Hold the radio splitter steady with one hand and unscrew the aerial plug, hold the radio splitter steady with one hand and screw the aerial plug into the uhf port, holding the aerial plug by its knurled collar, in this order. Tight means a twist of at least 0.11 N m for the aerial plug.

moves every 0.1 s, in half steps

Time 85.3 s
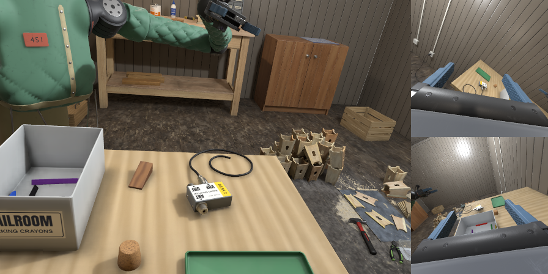C526 R405525335599507513513508401110e234525376 L529521467538507408415464462110e522562634

R498498504500500500488 L500498504500500500460
R498496506 L496496504500500500460
R496494508502498500500 L492492506500500498460
R498496506508494500500 L490492501502500498467
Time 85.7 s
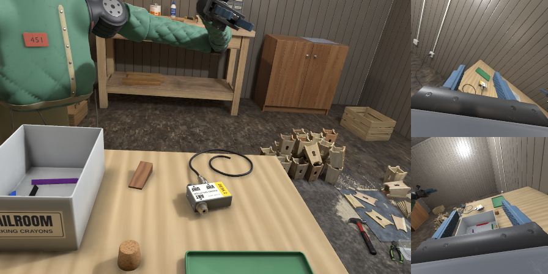C526 R404525336599507514514509401098e233525377 L528520467538507408414465462055e522562634

R504504500514490499500 L493498492504500498500
R512510495518488501500 L493504478506502496500
R518512493524486503500 L492508467508502496500
R522508493526486508500 L488506463510502497500
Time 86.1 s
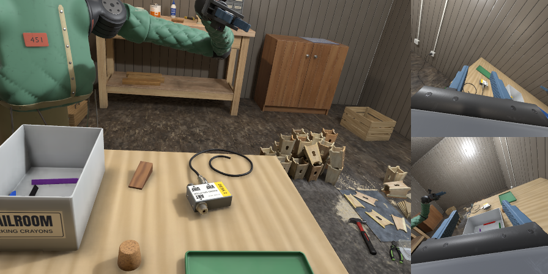C526 R408528334597506525523525406098e238534372 L527522461537511408413469461050e526565627

R528502496527484510500 L484506459514502495500
R538496498529480514500 L483508455514504493500
R552494501531480518500 L485510451514504495500
R562492506529480522500 L487510451516502495500
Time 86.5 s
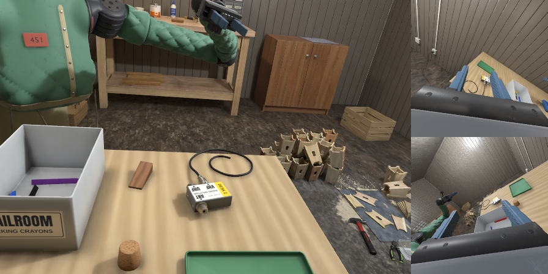C526 R417528333591509540531548418098e253553362 L523524450536520409411477460050e533569611

R565490512524482526500 L487508457514502495500
R569486518522484529500 L484508461512502495500
R571486520520486531500 L486508463512502495500
R579488523518486535500 L486508461514504495500
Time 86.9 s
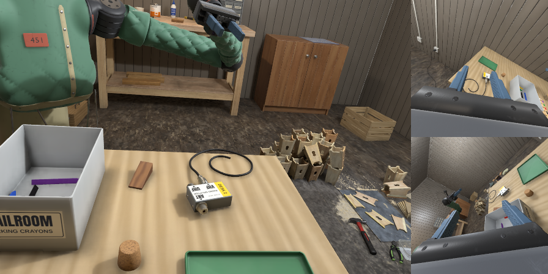C526 R433526336582521553527568431098e275560351 L520527440536528411410485459050e537570596

R590492528516486539500 L485508457514504495500e515508423
R600494532513488545500 L485508451514502495500
R608500537509492553500 L483512447516502493500
R614506543504496558500 L483512445518504493500
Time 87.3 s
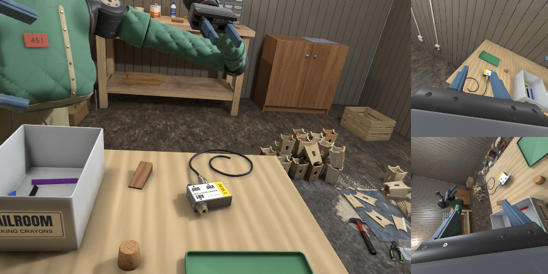C526 R456526342565543563505580440098e305556342 L517530428535537414408494460050e541570579

R617520547498500564500 L479514443518504493500
R613536545492506566500 L480518439518504493500
R608554541484514565500 L480524437521504491500
R598570536478522561500 L480530437521504491500
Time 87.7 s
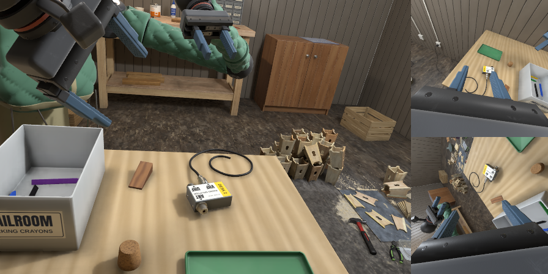C526 R481536351540573555464568436098e338542340 L514535414535548420407506463050e542567560

R588582533475526557500 L480536439518504493500
R580588531471530550500 L480540439518502493500
R576586531467536546500 L480544439520502493500e489506419
R566574528466536538500 L481542443518504493500
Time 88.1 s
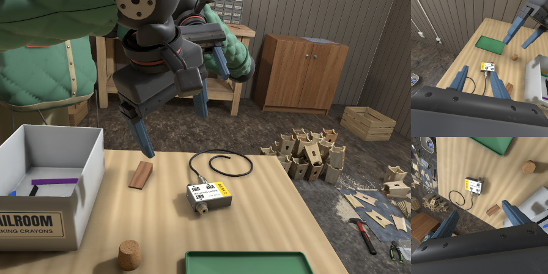C526 R498555357519594529429533439098e361532344 L510545400536558427407516467050e541566544

R558562530466534530500 L481540449516504493500
R546550529470532524500 L485540457514502495500
R540540529475530519500 L486538461512502495500
R534536528477526513500 L488536467510502495500
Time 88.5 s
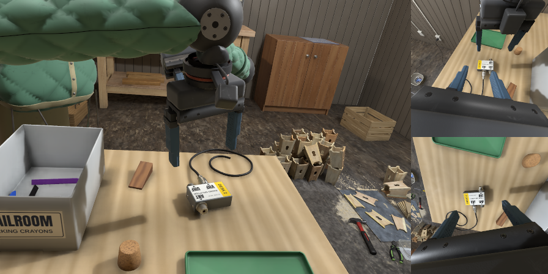C526 R509566363506600506412508453098e378526350 L507554390537564432407523471050e539566532

R526534528481520509500 L489534475508502496500
R520530525488516505500 L491530481506502498500
R513526519492510504500 L495524488
R506522508496506502500 L496516494502500498500
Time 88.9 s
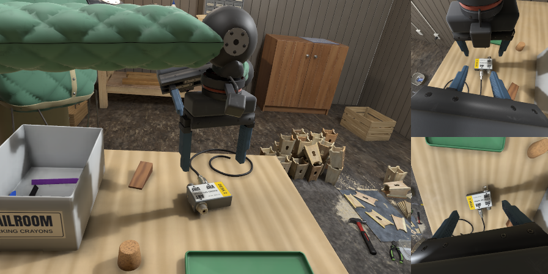C526 R513573368502600497407500462098e386526354 L506561387537566435407525472050e538568528

R502516504 L496510498
R498508502 L498504500
R498502502500500500500
hold
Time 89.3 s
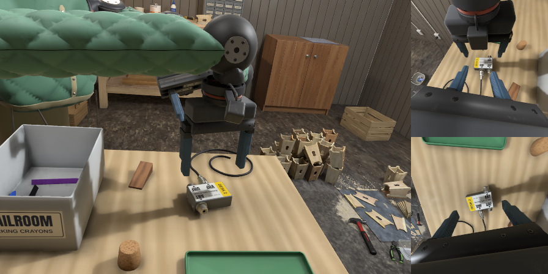C526 R513575368501600497407500463098e387527354 L506562386538566435407526473050e538568528

hold
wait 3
R496494502 L494494502
hold
hold
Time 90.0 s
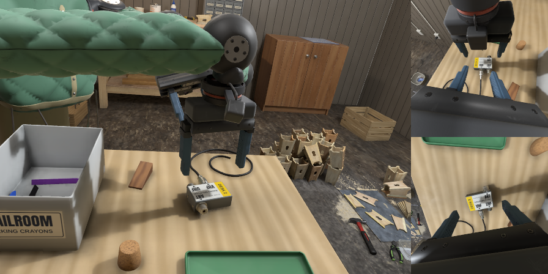C526 R513575368501600497407500463098e386527354 L505562387538566435407526473050e538568528

hold
R498514500
R498532498e512518505
R498548496
